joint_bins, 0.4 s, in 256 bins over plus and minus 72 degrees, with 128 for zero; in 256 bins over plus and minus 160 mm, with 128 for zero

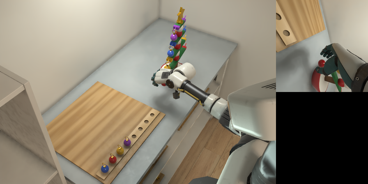R joints 17 44 67 39 -43 -40, 504 -628 102, 14 -48 -86, 96 27 0, 48, tips 15 15 124, 21 78 125, 4 78 125, -12 79 122, -28 81 109. Torso joints 392. Base. Camera 62 316 1074, 38 -60 -70, -85 -53 0

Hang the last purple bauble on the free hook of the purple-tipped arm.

114 129 158 123 112 155 129 128 128 128 128 128 128 128 128 128 128 128 128 128 128 128 128 128 128 128
